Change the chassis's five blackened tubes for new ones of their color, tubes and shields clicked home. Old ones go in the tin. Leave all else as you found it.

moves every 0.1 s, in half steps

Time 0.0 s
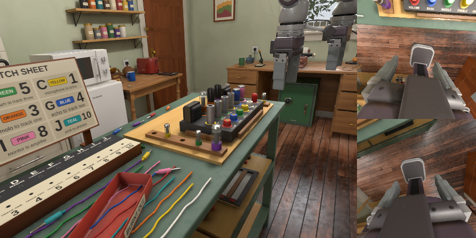C521 R632536449500600501567500574094e687446423 L575540411500600499566500575094e616450367

R503498499 L503498499
B503501501
B513503504
R498500499 B525505507
B537508511
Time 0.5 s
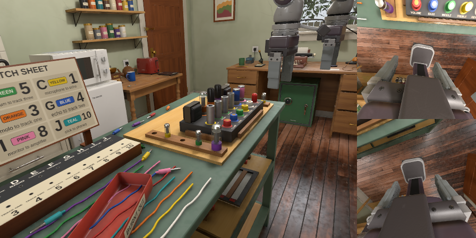C521 R625536451499600501566500575094e682446426 L569540412500600500565500576094e611450369

B547511514
B555513516
B560513517
B562514518
B561514518
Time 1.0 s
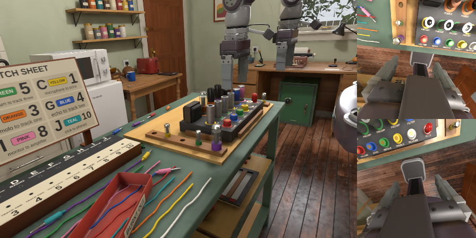C521 R591536463500600501561500579094e652446440 L538540421500600499560500580094e585450380

B558513517
B553511515
B544510513
B534508510
B522505507
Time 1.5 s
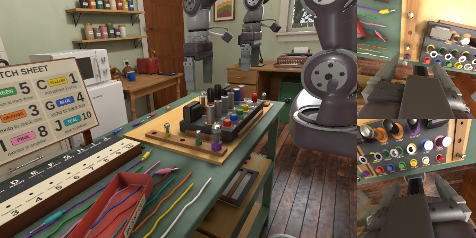C521 R565536471500600501557499582094e625446451 L513540426501600499556500583094e562450387

B510502503
hold
hold
hold
hold
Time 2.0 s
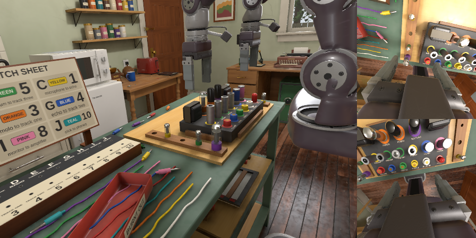C521 R565536471500600501557500582094e622446453 L513540426500600500556500583094e559450388

hold
hold
L503498499
hold
hold
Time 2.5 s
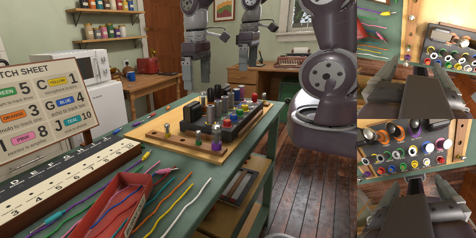C521 R564536471500600501557500582094e622446453 L512540426500600499556500583094e559450388

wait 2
Re496494501 Le497494503
R503500499 L503500499
Re491486501 Le494486504
Re492484504
Re488478504 Le491480508
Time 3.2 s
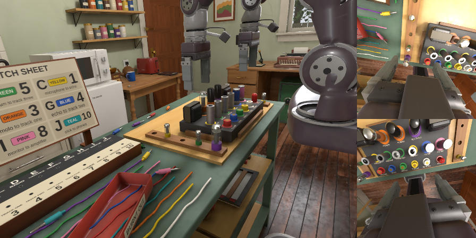C521 R564536471500600501557500582094e620443453 L512540426500600499556500583094e558447389

Re486478504 Le491480508
Re484474505 Le489478509
Re484474505 Le488476511
Re481472506 Le485474512
Re479470506 L503500499e485474512
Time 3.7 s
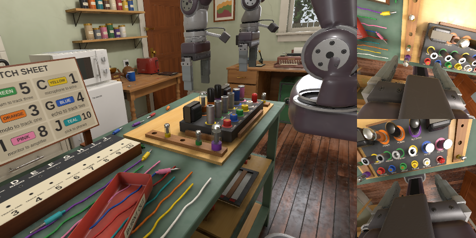C521 R564536471500600500557500582094e616437454 L512540426501600499556500583094e555441392

R503500499e477468507 Le483474513
Re474468508 Le482472515
Re472468508 Le480470516
Re470468509 Le480472516
Re470468509 Le480474516
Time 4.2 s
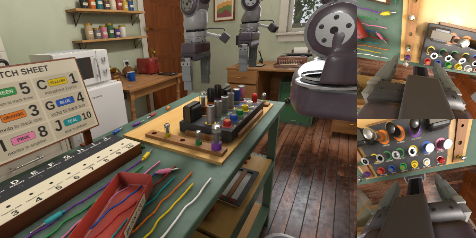C521 R564536471500600500557500582094e608428457 L512541426501600499556500583094e550434396

R504498499e470470509 Le480474516
Re470472509 Le477474518
Re467472510 Le477476518
Re465474509 Le477478518
Re465476509 Le479480518
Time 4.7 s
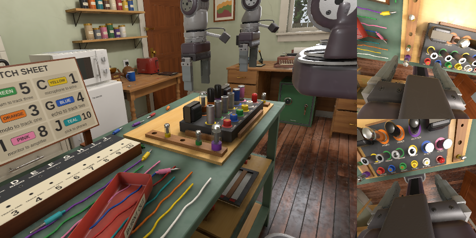C521 R564536471500600500557500582094e600421459 L512541426501600499556500583094e544427401

Re468478508 Le480480516
Re470480509 Le480482516
R503496499e470482509 Le480484514
Re470484507 Le480486514
Re472486508 Le482486515
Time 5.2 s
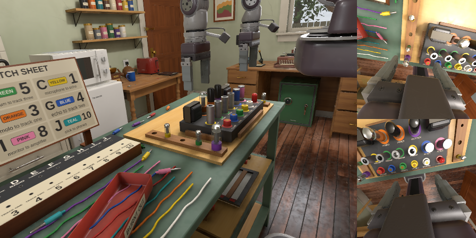C521 R564536471500600500557500583094e591416462 L512541426501600499556500583094e538423405

Re475488506 L503498497e483488513
R504498499e479490506 Le486490510
Re482492504 Le489492509
Re484492503 Le491494508
Re486494504 Le494494506
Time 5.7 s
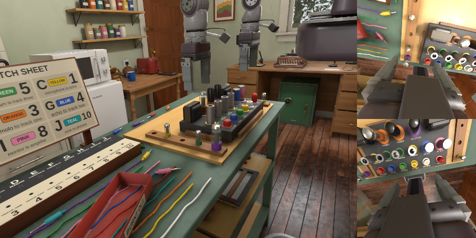C521 R564536471500600500556500583094e585413464 L512541426501600499556500583094e535420408

Re491496503 L503496499e494496506
R503496499e493496502 Le494496504
Re496498501 L502496501e497498503
hold
hold
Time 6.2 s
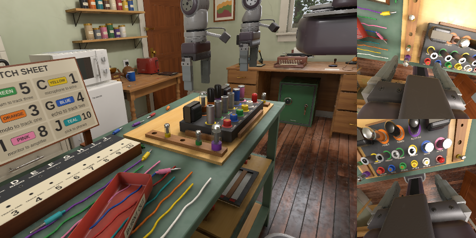C521 R564536471500600500556500583094e584413464 L512540426501600500556500583094e534419409

hold
R499506521500500500460 L509502522500500500460
R497514546500500500460 L518508548500500500460
R495524572500500500467 L526514574500500500461
R493530589 L531516591
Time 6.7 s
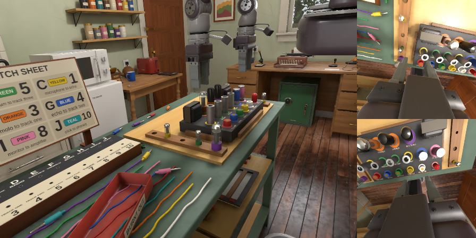C521 R563540482500600500556500583046e582416471 L516543437501600499556500583046e536422415

R493534597 L535518598
R493532595 L535518598502500501500
R493532595 L535518596
R493532595 L535518596
R492532594 L533518596
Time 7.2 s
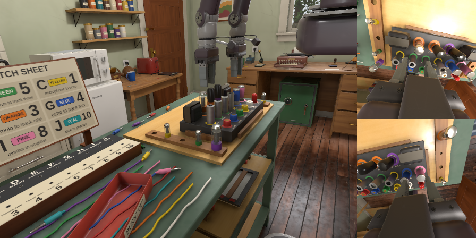C521 R561550508500600499556500583046e582427489 L525548464500600499556501583046e544432430

R491532596 L532520593
R491532596 L525514576504500501500
R492532594 L518510553
R490532592 L510502527
R490530587
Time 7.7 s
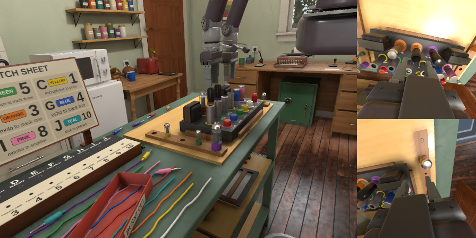C521 R559559534500600499556500583046e584442503 L530551479499600500556501583046e549441439

R493524571
R496516549
R498506525
L501498496
hold
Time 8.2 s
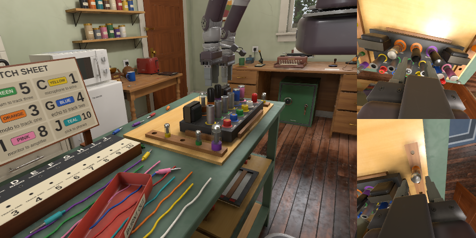C521 R558562543500600500556500583046e585451509 L530551479499600500556500583046e549441438

hold
hold
hold
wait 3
R499494496 L500496494
hold
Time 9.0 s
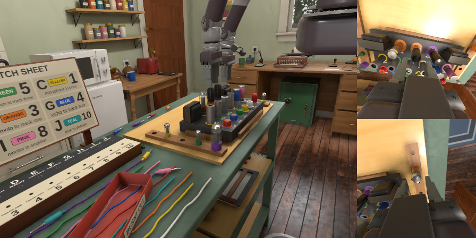C521 R558562543500600500557499583046e585450509 L530551479499600500556500583046e549441438

hold
R501498496
hold
R501498496 L501500498
R501508496 L499508497
R503520499 L496520499
R503532499 L496532499
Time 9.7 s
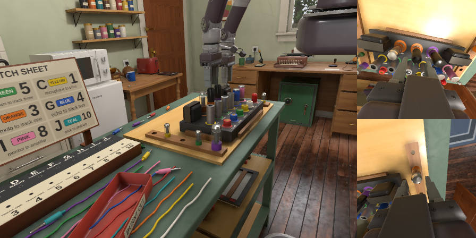C521 R558564543500600500556500583046e585452509 L530553479500600500556500583046e549443439

R501538498 L498538499
R501532496 L499532497
R501522496 L501522496
R501512496 L502512494
R501504498 L501506496
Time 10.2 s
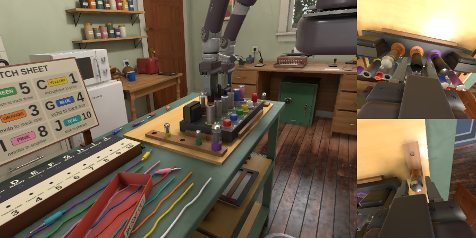C521 R558572543500600500556500583046e584459510 L529561479500600500556500583046e548449441

R501500498
hold
hold
R501498496500500500460 L501498498500500500460
R501498496500500500460 L501498498500500500460
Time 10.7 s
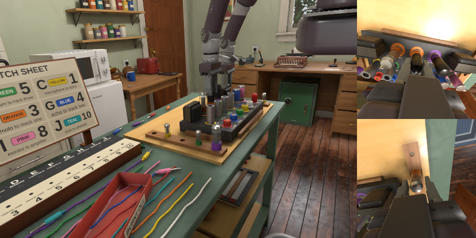C521 R558572543500600500556500583031e584459510 L529562479500600500556500583031e548449441

R501498496500500500460 L501498496500500500468
R501498498502500501490
R499494497502500501490 L501494496
R499482496500500500490 L501482498
R500462494 L499466496
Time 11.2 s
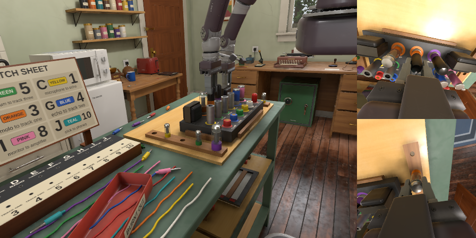C521 R558570543500600501557499583030e584458510 L529559479500600500556500583031e548448440

R496440486 L497440491
R490420473 L494418485
R486404461 L492406478
R481402451 L489410471
R478410446 L483426463
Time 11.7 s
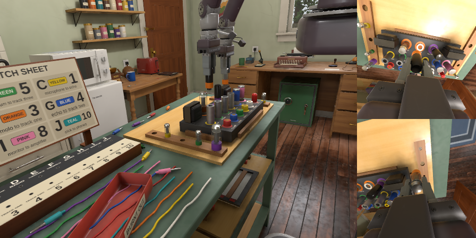C521 R554548534500600501557499582030e584439503 L527538474499600501556500583031e549431433

R474422440 L477446450
R469438428 L469466437
R465450416 L459484421
R460460404 L453498406
R458470399 L452510399
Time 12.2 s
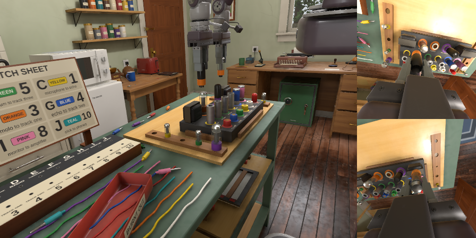C521 R545534514500600501557499582030e581425488 L517533455500600501556499583031e544421422

R457478395 L452518399
R457486397 L452524399
R459498404 L451528401
R464512414 L451530401
R471528429 L453530402
